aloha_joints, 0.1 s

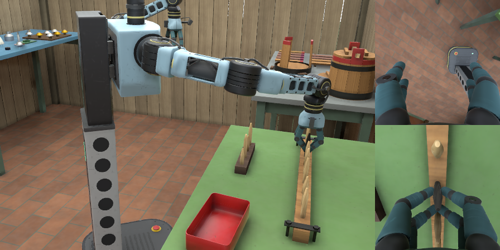R joints 82 48 -94 64 90 -78 51, 568 -368 84, 0 0 -100, 81 -58 0, 9, tips 19 -12 130, 19 13 131, -19 7 128, -19 -7 128. L joints -60 81 89 126 104 -116 121, 308 397 305, 0 0 -100, 0 -100 0, 112, tips 19 66 131, 19 -66 131, -19 -66 131, -19 66 131. Torso joints 681. Base. Camera -198 -1351 642, 29 88 -38, 95 -31 1
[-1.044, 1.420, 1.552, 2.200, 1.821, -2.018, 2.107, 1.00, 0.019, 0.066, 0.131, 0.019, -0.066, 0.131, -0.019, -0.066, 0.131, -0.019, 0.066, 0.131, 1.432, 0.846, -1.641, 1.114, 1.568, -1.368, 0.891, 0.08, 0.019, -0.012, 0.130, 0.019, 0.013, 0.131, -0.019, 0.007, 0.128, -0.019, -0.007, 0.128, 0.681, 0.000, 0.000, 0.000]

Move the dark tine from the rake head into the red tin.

[-1.044, 1.419, 1.552, 2.201, 1.821, -2.018, 2.107, 1.00, 0.019, 0.066, 0.131, 0.019, -0.066, 0.131, -0.019, -0.066, 0.131, -0.019, 0.066, 0.131, 1.443, 0.851, -1.637, 1.122, 1.568, -1.382, 0.894, 0.00, 0.019, -0.005, 0.127, 0.019, 0.001, 0.126, -0.019, 0.003, 0.126, -0.019, -0.003, 0.126, 0.681, 0.000, 0.000, 0.000]
